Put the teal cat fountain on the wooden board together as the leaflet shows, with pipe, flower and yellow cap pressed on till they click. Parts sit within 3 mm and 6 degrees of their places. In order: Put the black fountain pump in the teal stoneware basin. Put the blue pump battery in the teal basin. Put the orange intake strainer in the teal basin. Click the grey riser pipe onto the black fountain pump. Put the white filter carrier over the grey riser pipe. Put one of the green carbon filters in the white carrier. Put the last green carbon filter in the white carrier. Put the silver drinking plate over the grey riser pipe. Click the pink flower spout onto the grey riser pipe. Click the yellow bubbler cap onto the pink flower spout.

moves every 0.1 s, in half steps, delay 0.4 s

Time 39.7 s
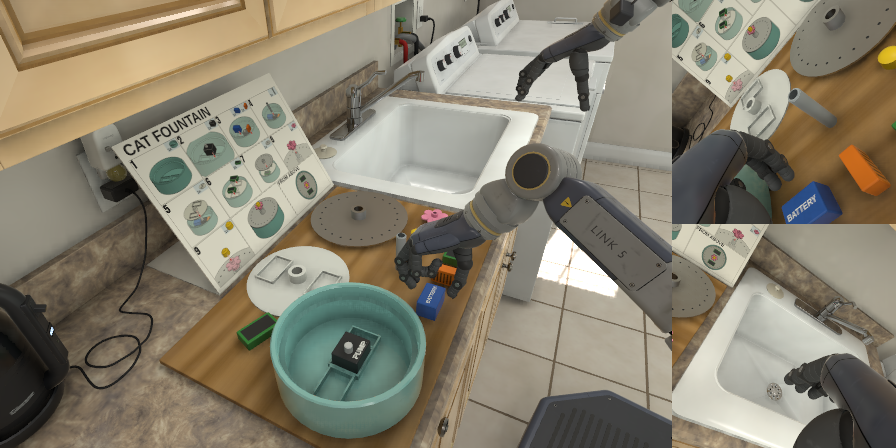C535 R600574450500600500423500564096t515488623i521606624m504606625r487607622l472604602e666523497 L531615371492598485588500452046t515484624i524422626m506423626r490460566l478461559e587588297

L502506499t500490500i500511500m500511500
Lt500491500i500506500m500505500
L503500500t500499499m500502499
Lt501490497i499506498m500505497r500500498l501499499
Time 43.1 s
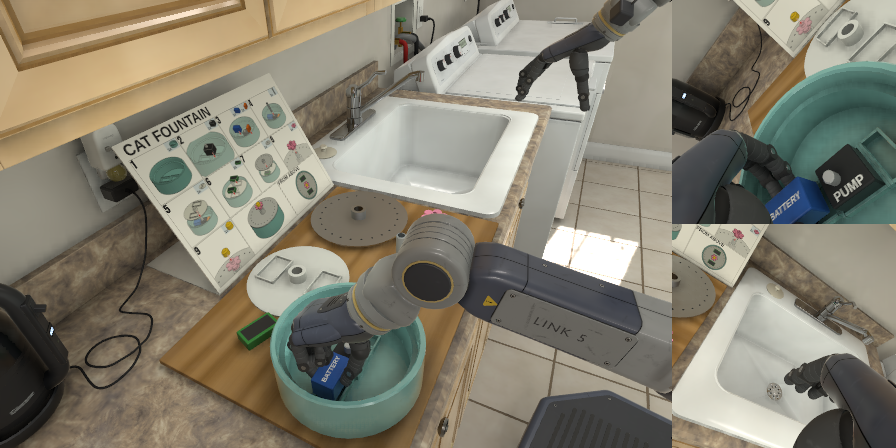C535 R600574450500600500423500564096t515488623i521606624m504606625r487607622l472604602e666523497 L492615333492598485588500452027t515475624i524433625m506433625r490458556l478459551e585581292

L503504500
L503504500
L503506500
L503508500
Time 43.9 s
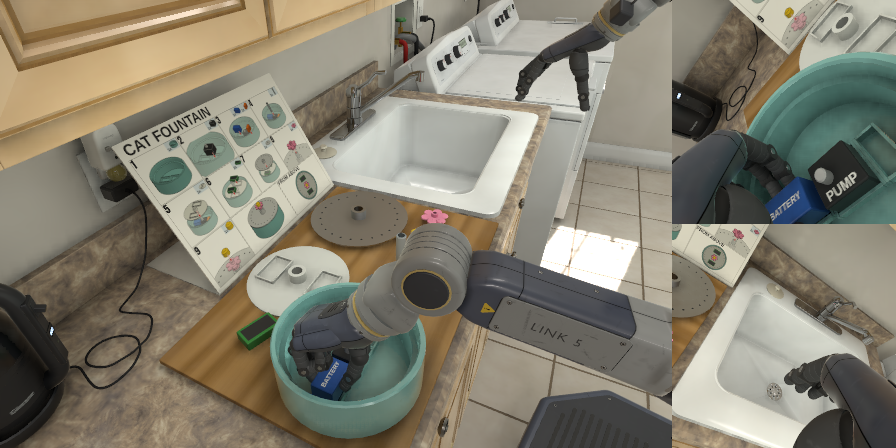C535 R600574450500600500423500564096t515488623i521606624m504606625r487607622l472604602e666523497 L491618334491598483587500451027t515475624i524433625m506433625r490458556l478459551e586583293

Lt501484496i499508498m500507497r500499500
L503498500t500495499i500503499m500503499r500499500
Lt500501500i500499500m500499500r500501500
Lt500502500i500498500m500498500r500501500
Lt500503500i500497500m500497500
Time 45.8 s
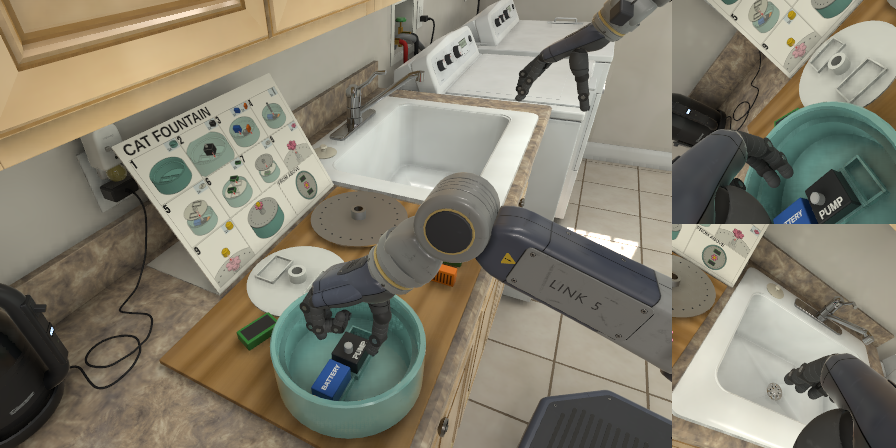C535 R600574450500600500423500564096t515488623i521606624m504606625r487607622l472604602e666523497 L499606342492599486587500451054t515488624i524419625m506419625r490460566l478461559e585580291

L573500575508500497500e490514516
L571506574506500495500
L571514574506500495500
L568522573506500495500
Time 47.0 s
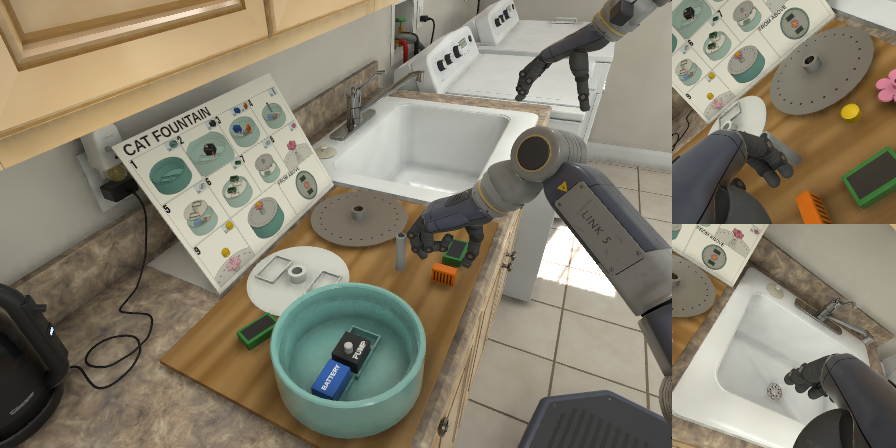C535 R600574450500600500423500564096t515488623i521606624m504606625r487607622l472604602e666523497 L539614386500600500587500451054t515488624i524419625m506419625r490460566l478461559e583592303

L502522499t500498500i499501500
L502526499t501493500i499503500m500503500r500500499l501500499
L502522499t500496500r499500500l501500500
L503514500t500490500i500511500m500511500
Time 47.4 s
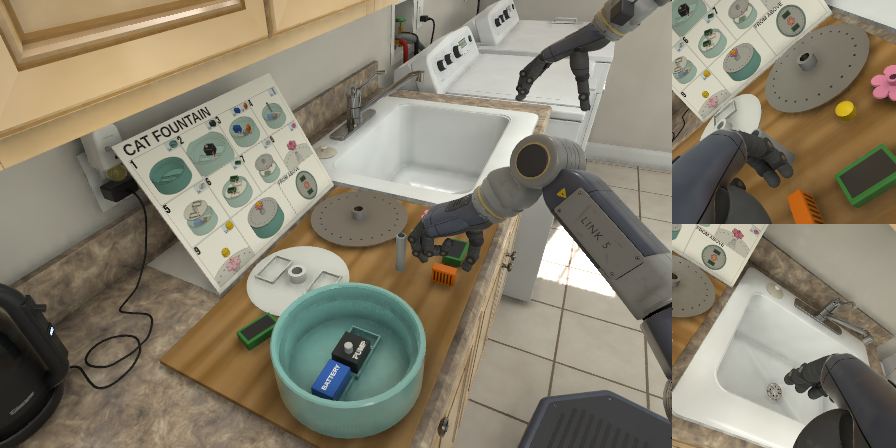C535 R600574450500600500423500564096t515488623i521606624m504606625r487607622l472604602e666523497 L539616386500600500587500451054t515488624i524419625m506419625r490460566l478461559e584594303

L503506500t500500501i500502500m500503500r500500501
L502502499t500495500i500502500m500502500r500500499l500500499
Lt501490498i500503499m500502498r500500497l500500497
Lt501486497i500507499m500506498r500500497
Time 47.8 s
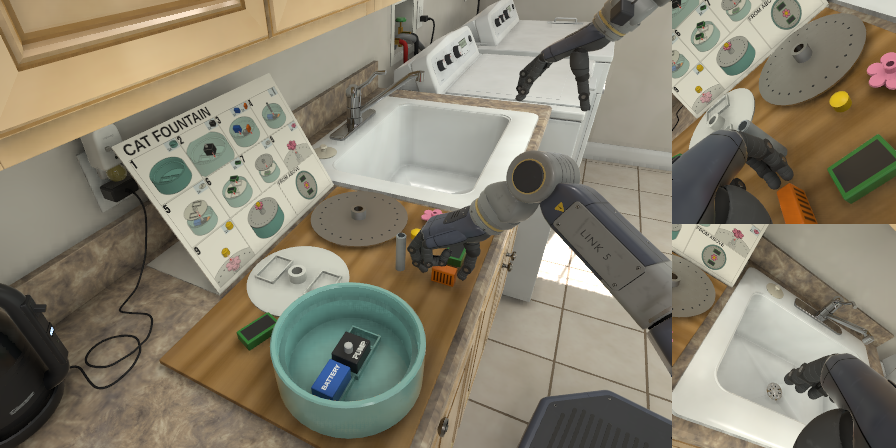C535 R600574450500600500423500564096t515488623i521606624m504606625r487607622l472604602e666523497 L539621386500600500587500451043t515482624i523424625m506424625r490460566l479461559e588596303

Lr500500497l501500497
L503496500i499507499m500506499r500500497
L503488500l501499498
L500478497m500506499r500500497l500499498
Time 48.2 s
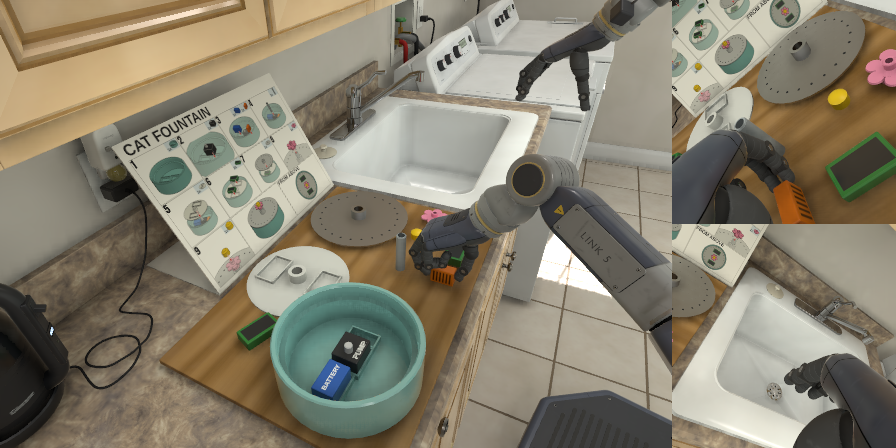C535 R600574450500600500423500564096t515488623i521606624m504606625r487607622l472604602e666523497 L539622386500600500587500451037t515477624i524426625m506426625r490460564l479461557e588596303

L491466489t501489498l500500498
L478456479r500499497l500500498e478472489
L461448464e477462480
L447442450e481460477
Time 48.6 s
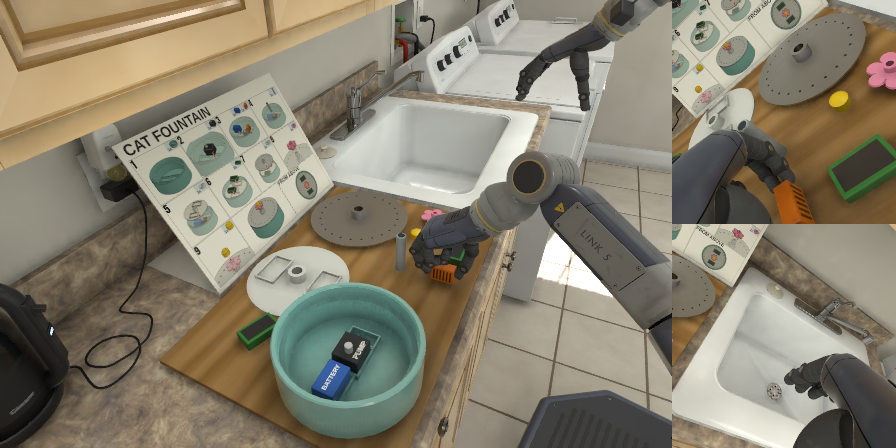C535 R600574450500600500423500564096t515488623i521606624m504606625r487607622l472604602e666523497 L539620386500600500587500451036t515477624i523427625m506427625r490460561l479460555e588596303

L440444443r500499498l500499499e484460477
L437450440e488462479
L433458438e491466482
L431470435r500498499l500499499e494472487
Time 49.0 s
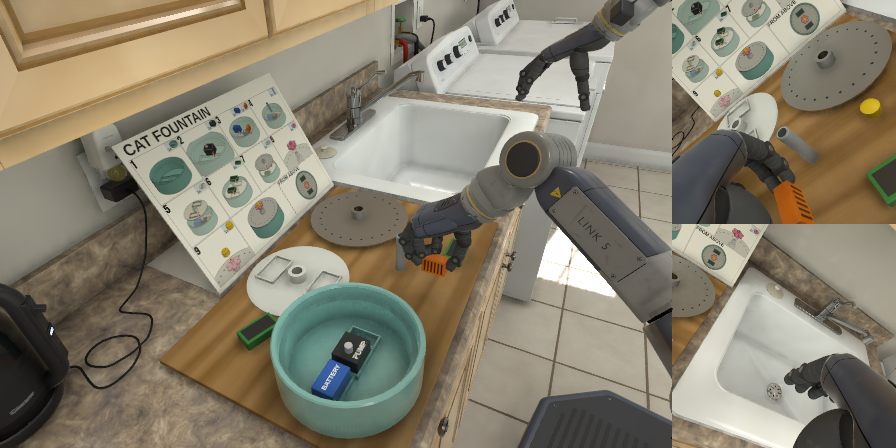C535 R600574450500600500423500564096t515488623i521606624m504606625r487607622l472604602e666523497 L531609378500600500587500451036t515478624i523427625m506427625r490459558l479460552e583588299

L431492435e500484490
L433516438e502496496
L450544453e510514503
L468564469e516526508
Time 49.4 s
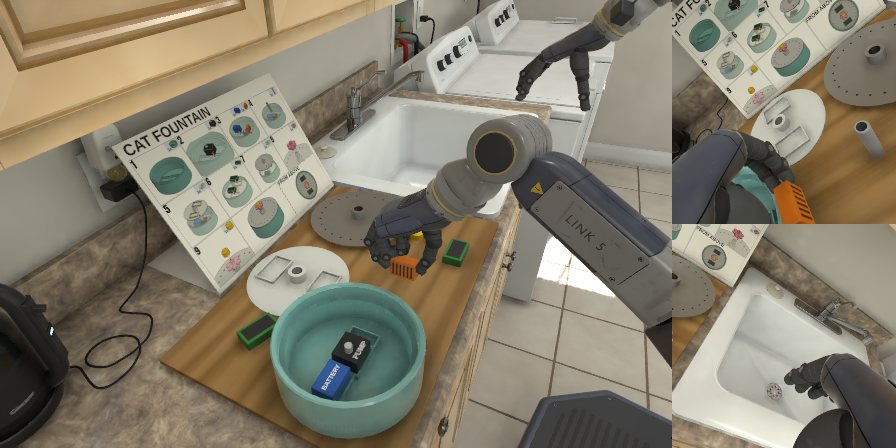C535 R600574450500600500423500564096t515488623i521606624m504606625r487607622l472604602e666523497 L517600367500600500587500451036t515478624i523427625m506427625r490458556l478459551e581582296

L486560486
L498544494
L504522499
hold
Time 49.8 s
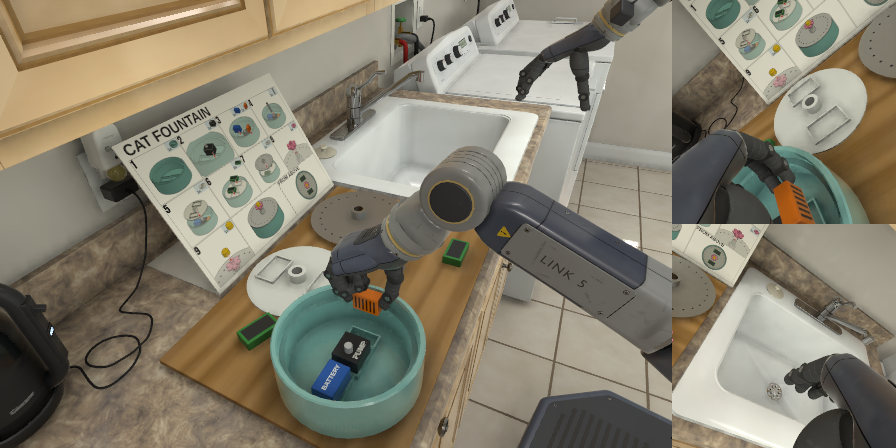C535 R600574450500600500423500564096t515488623i521606624m504606625r487607622l472604602e666523497 L504607355500600500587500451036t515478624i523427625m506427625r490457556l478458551e582581294

hold
hold
L503502500501500502500
L503506500502500503500
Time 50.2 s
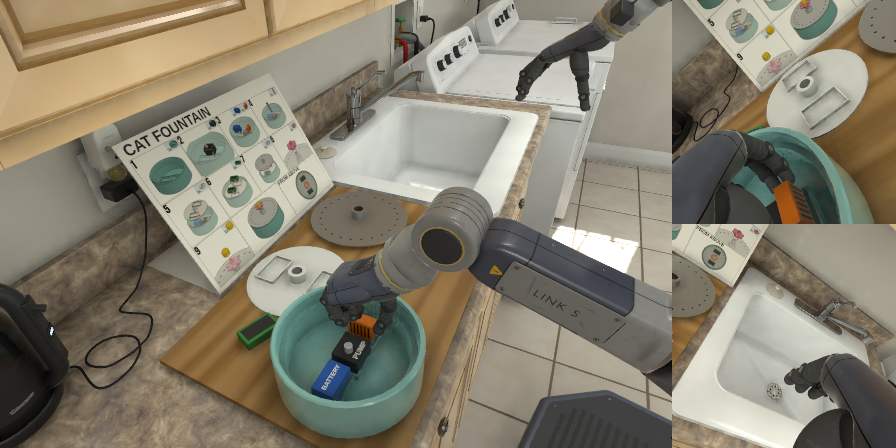C535 R600574450500600500423500564096t515488623i521606624m504606625r487607622l472604602e666523497 L503615353500600500587500451036t515478624i523427625m506427625r490457556l478458551e586586296

L503506500501500504500
L504504499
L504504499
L503506500
L502508499
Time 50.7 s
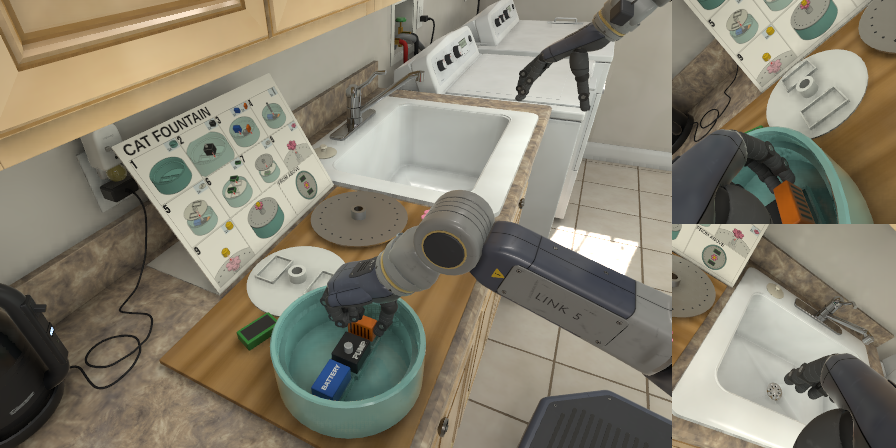C535 R600574450500600500423500564096t515488623i521606624m504606625r487607622l472604602e666523497 L503616353499600501587502451036t515478624i523427625m506427625r490457556l478458551e587587296

L503510500
L503510500
L503508500
hold
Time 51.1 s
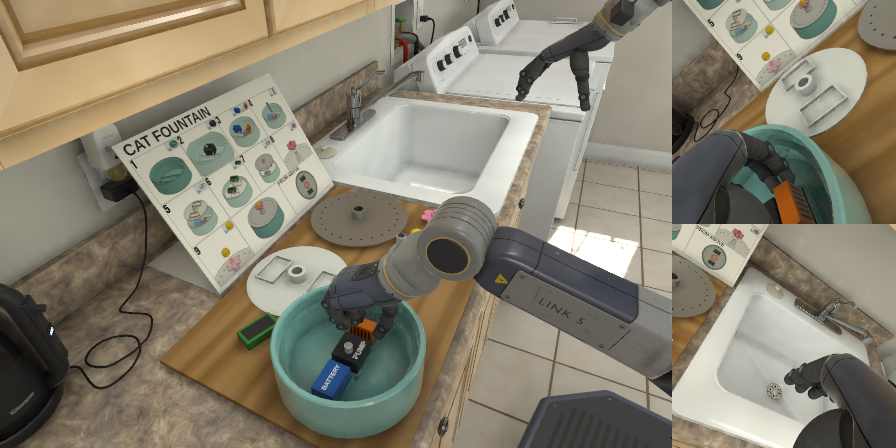C535 R600574450500600500423500564096t515488623i521606624m504606625r487607622l472604602e666523497 L503617353497600501587502451036t515478624i523427625m506427625r490457556l478458551e588588296

hold
L503498500t500491498i500504499m500504499
Lt500497500i500501500m500501500
Lt500501500i500499500m500499500
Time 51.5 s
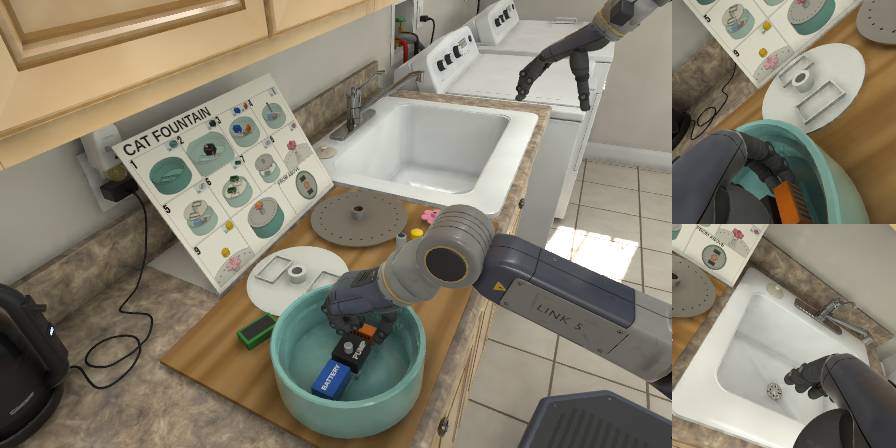C535 R600574450500600500423500564096t515488623i521606624m504606625r487607622l472604602e666523497 L503620353497600501587503451036t515478624i523427625m506427625r490457556l478458551e588589297

Lt500502500i500498500m500498500
Lt500503500i500497500m500497500
Lt500504500i500496500m500496500
Lt500504500i500498500m500498500r500501502l500501501
L503494500i500499500m500499500r500502504l500502504
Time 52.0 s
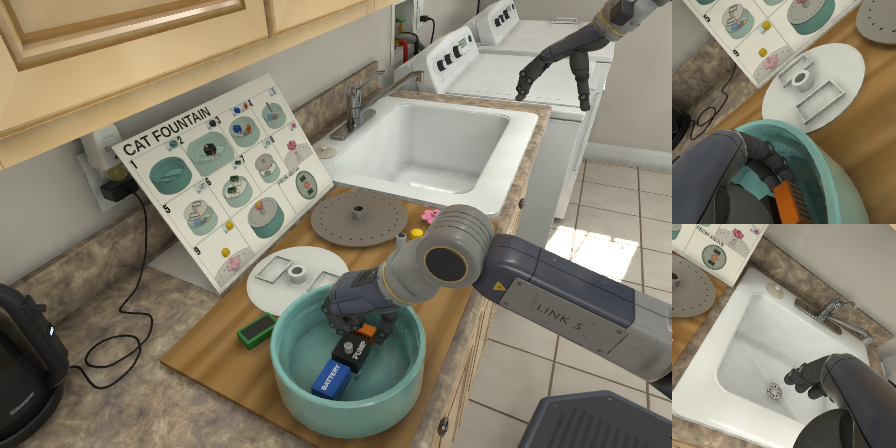C535 R600574450500600500423500564096t515488623i521606624m504606625r487607622l472604602e666523497 L503620353498600501587502451040t515480624i524425625m506425625r490457556l478458551e588589297

L503482500t500502500r500503505l501503504
L504466502t500495500i500504500m500504500r500502509l501502507
L507448509i500510500m500510500e480472491
L512432521i500506500m500505500e471464492
L522430544t500496500i500504500m500505500e463468501
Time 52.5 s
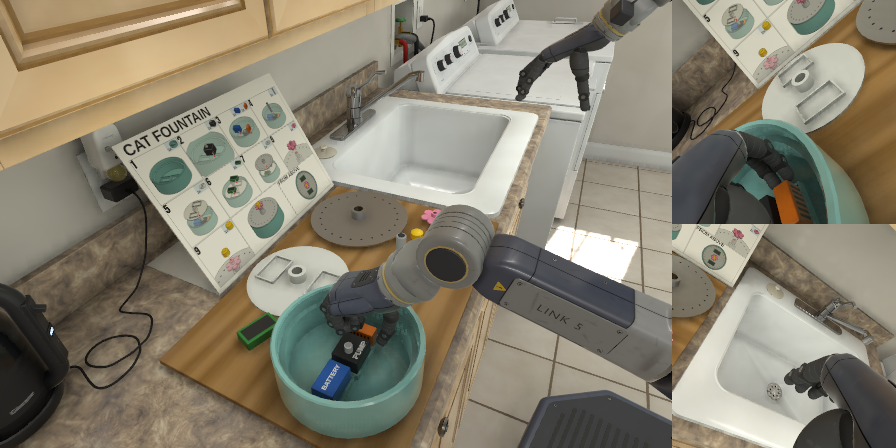C535 R600574450500600500423500564096t515488623i521606624m504606625r487607622l472604602e666523497 L503619353498600501587502451046t515483624i524422625m506422625r490458558l478459552e588589297

L532440566500500497500i500503500m500503500e457472511
L538458580t500497500e455480520
L543476586t500499500i500501500m500501500e457486529
L545492589t501495499i500502500m500503499r500500498e457494536
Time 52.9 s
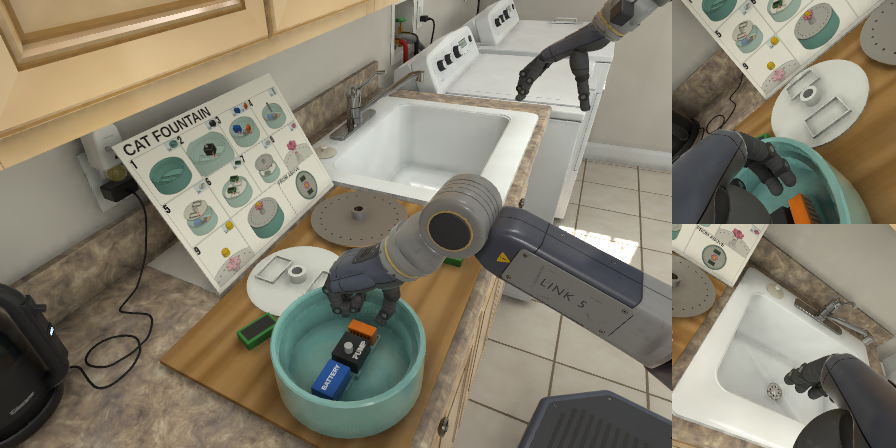C535 R600574450500600500423500564096t515488623i521606624m504606625r487607622l472604602e666523497 L504609355497600500587503451035t515479624i524430625m506429625r490460566l479461559e584584295

L544502590499500498500t500499500i500501500m500501500r500500499e455498543
L543510586t500495499i500503499m500503499r500500499l500499499e459502548
L538514577t500500501i500499500m500499500r500500501l500500501e466504545
L529518556
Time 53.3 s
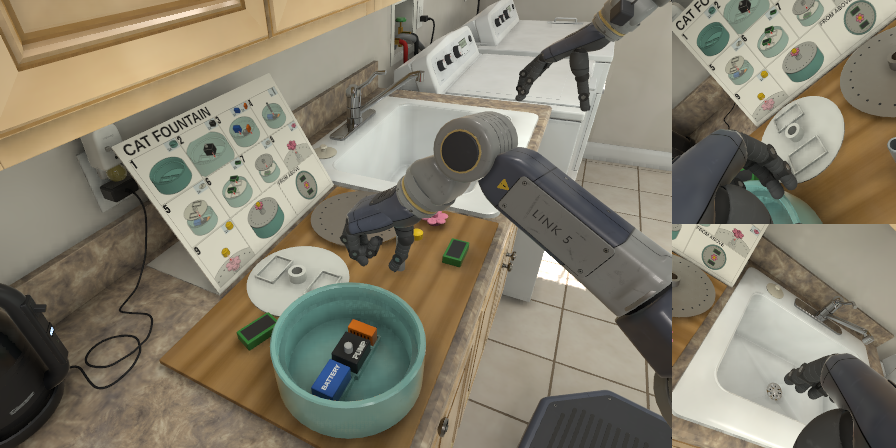C535 R600574450500600500423500564096t515488623i521606624m504606625r487607622l472604602e666523497 L511600372499600500587501452029t515476624i524432625m506432625r490460566l479461559e575580299

L519518533m500498501
L510510515
hold
hold
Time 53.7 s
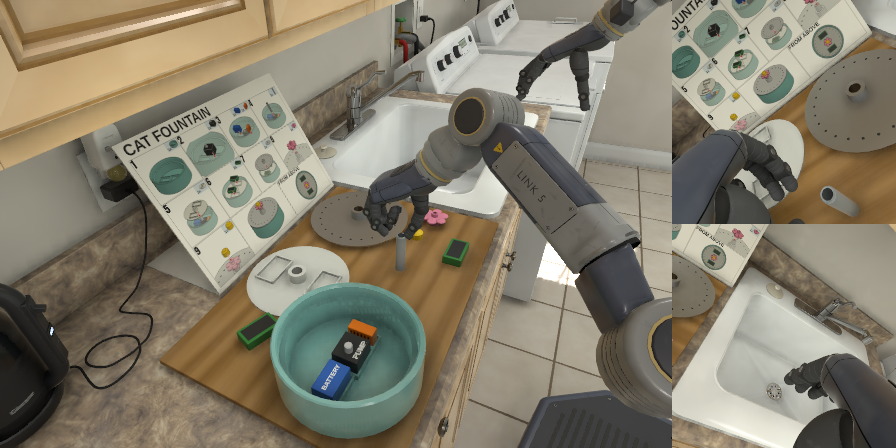C535 R600574450500600500423500564096t515488623i521606624m504606625r487607622l472604602e666523497 L520602391499600500588500452023t515472624i524434625m506434625r490460565l478461559e567580309

L502512499
L503524500t500498500m500501500
L503528500t500494499i500502500m500503499r500500499l501500499
L503524500t500495500m500504500r499500500
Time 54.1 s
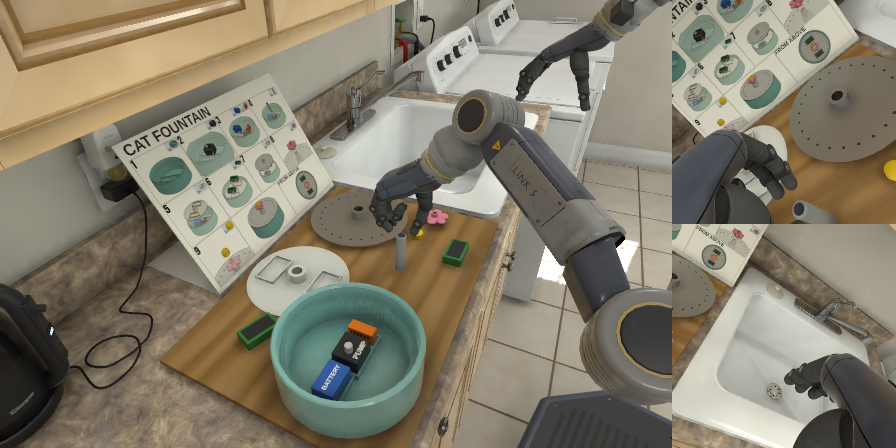C535 R600574450500600500423500564096t515488623i521606624m504606625r487607622l472604602e666523497 L522604396499600500588500452027t515474625i524433625m506432625r490460566l478461560e565581312

L502516499t500495500i500504500m500505500
L503508500t500496500i500504500m500504500
Lt500495500i500504500m500505500
Lt500496500i500504500m500505500
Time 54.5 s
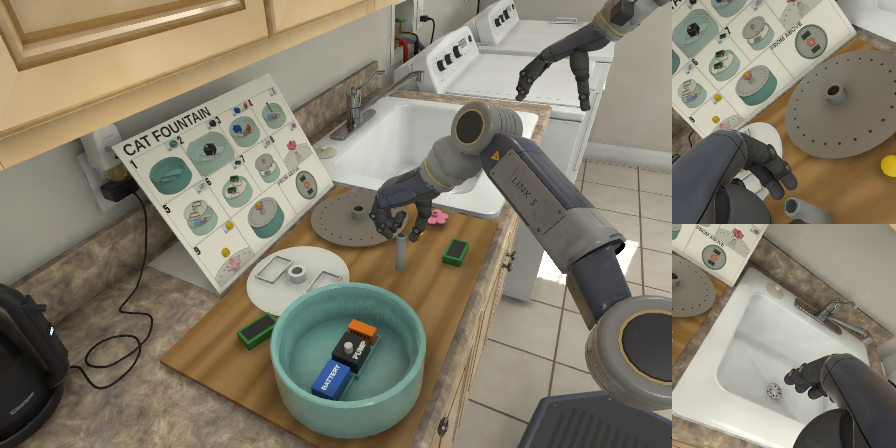C535 R600574450500600500423500564096t515488623i521606624m504606625r487607622l472604602e666523497 L522609396500600500587500452024t515472625i524433625m506433625r490460566l479461560e567584312

Lt500501500i500505500m500502500
Lt500495498i500501499m500501499
Lt501487496i499503499m500504498r500499498l500499498
L502490499t502483494i499504498m500506497r501500497l501500497
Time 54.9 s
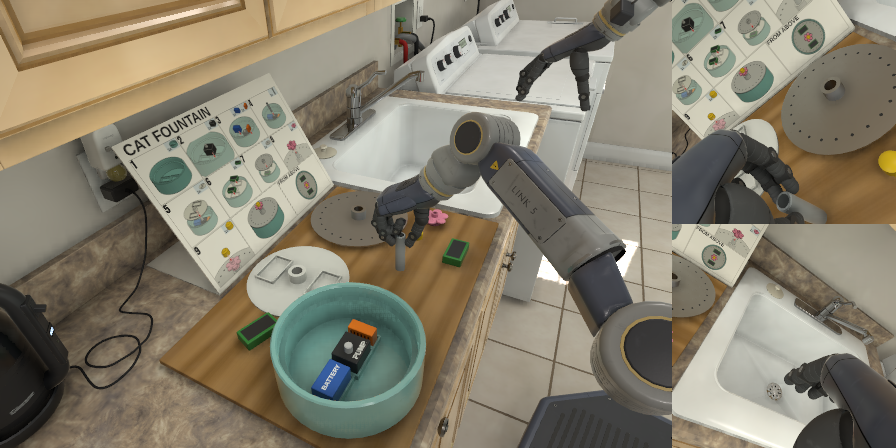C535 R600574450500600500423500564096t515488623i521606624m504606625r487607622l472604602e666523497 L522611396500600500587500452013t515466625i524437625m506439625r490460566l479461559e568585311

L503480500t501488496m500505497l501500497
L503472500i499507498m500506498r500500497l501500497e486480501
L503466498m500506498r500500497
L497448487499498498500r500500497l500500498
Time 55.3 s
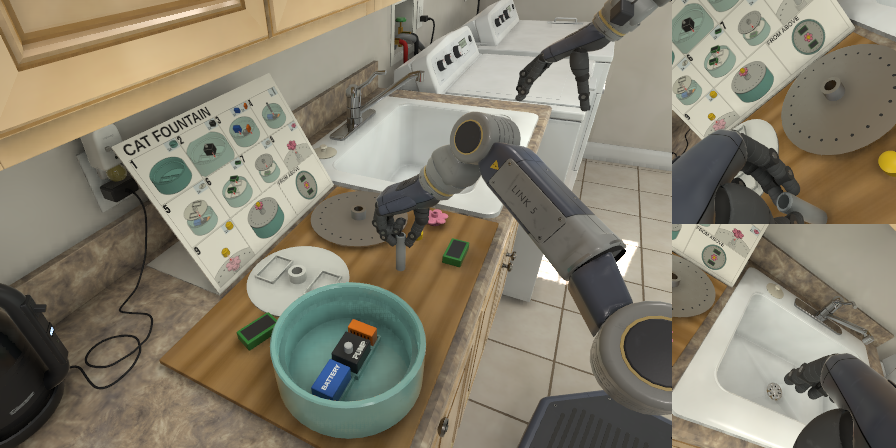C535 R600574450500600500423500564096t515488623i521606624m504606625r487607622l472604602e666523497 L522611396499600500587500452011t515465624i524439625m506440625r490460565l479461559e568585311

L490434472500492497500t500489496r500500497l500500498
L477436449500484500500t500488496l500499498
L470446430500480500500i498507497r500499498l500499498e504470469
L465460418500478500500m499506497r500499498e513476464
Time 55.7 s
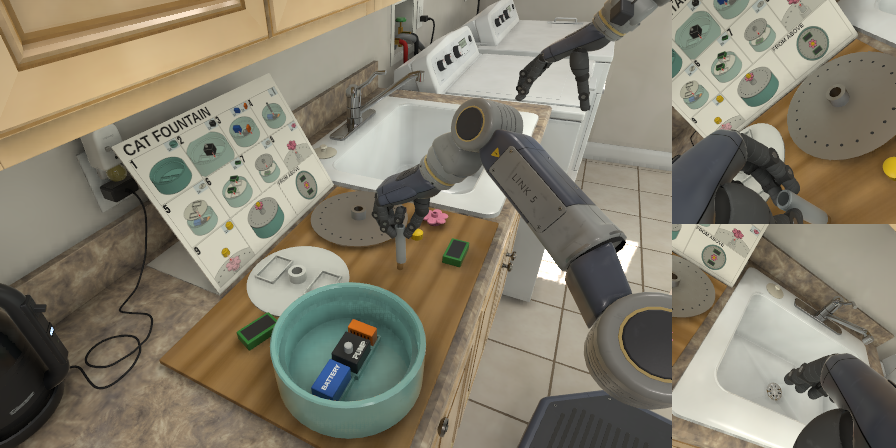C535 R600574450500600500423500564096t515488623i521606624m504606625r487607622l472604602e666523497 L522606395499600500588501452009t516463624i524438625m506441625r490460561l479461555e566582311

L462472413500474500500t501487496l500499499e519486467
L460482411500474500500i499508498m500507497r499499499l500499499e522492470
L459490410500474500500e523494471
L459498410498474501500t501486495r499499499l500499499e524498473
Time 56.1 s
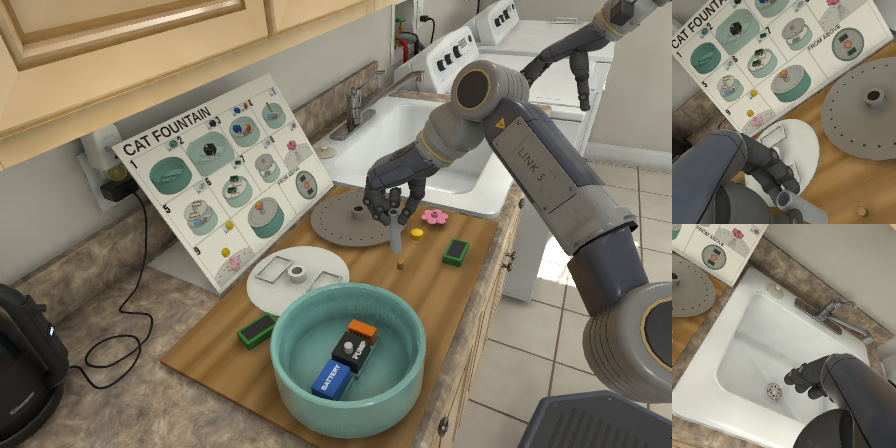C535 R600574450500600500423500564096t515488623i521606624m504606625r487607622l472604602e666523497 L517593385500600500592500461009t515464624i524439625m506441625r490460558l479460553e565575307

L460506411498474501500e524502479
L465516418500476500500t501485495r500498499e523508481
L470524427500478500500i498508497
L480528449498486501500
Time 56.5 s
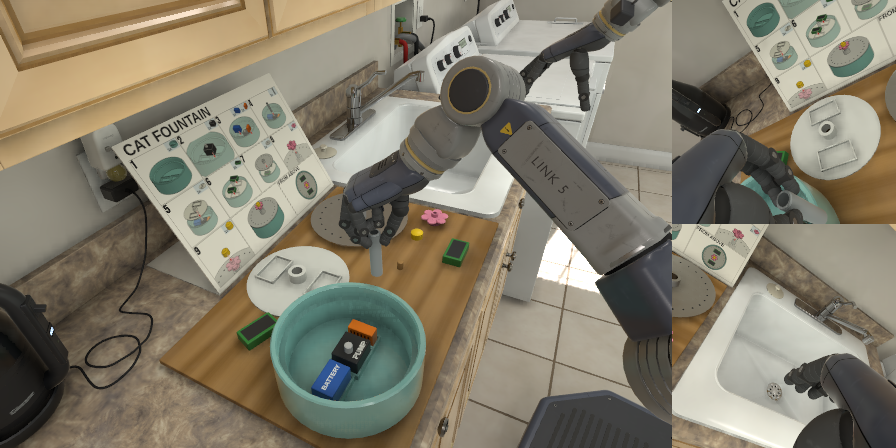C535 R600574450500600500423500564096t515488623i521606624m504606625r487607622l472604602e666523497 L508589365501600500598500480009t516464624i524439625m506441625r490459557l478459551e570573300

L490526475498492501500i498509497m499507497
L498516491
hold
hold
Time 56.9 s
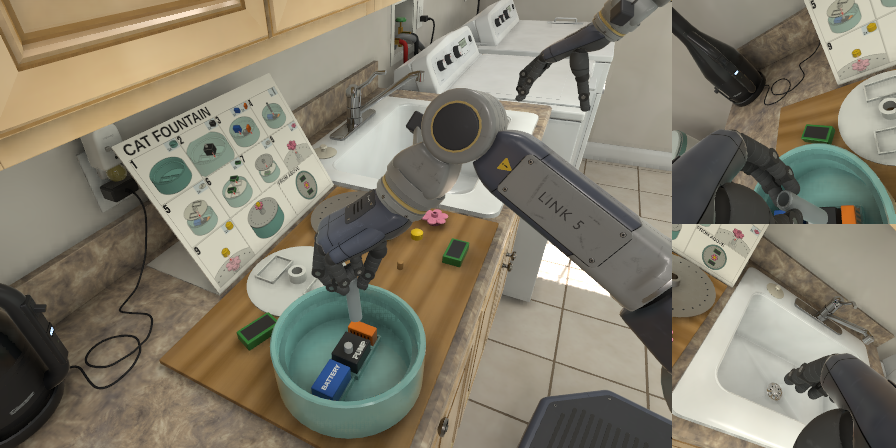C535 R600574450500600500423500564096t515488623i521606624m504606625r487607622l472604602e666523497 L499592347501600500600499498009t516464624i524439625m506441625r490457556l478458551e575575296

hold
L506500498501500507500
L509504498502500512500
L509504498502500509500
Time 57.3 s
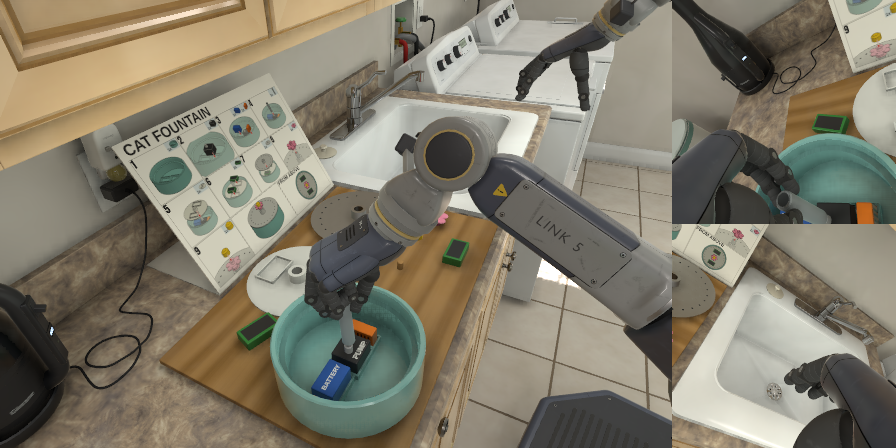C535 R600574450500600500423500564096t515488623i521606624m504606625r487607622l472604602e666523497 L498596344501600500600499502009t516464624i524439625m505441625r490457556l478458551e577577296

L504502499
L503502500
L503504500
L503506500
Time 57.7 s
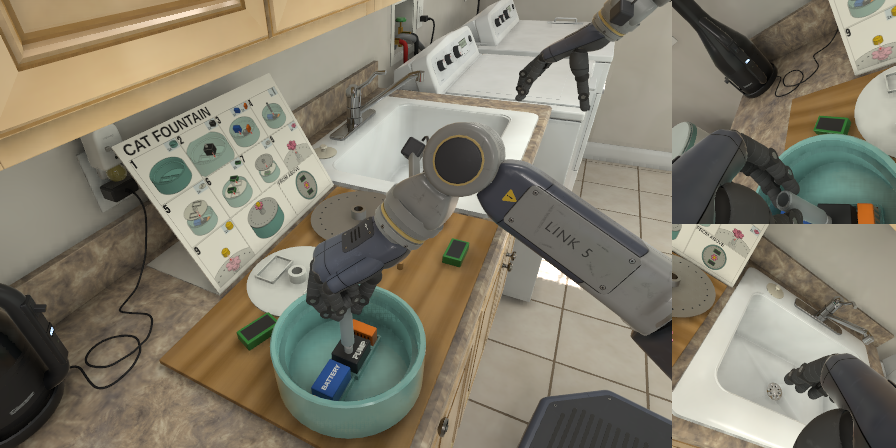C535 R600574450500600500423500564096t515488623i521606624m504606625r487607622l472604602e666523497 L498597343496600500600504502009t516464624i524439625m505441625r490457556l478458551e580579295

L503506500
L503508500
L503510500
L503508500
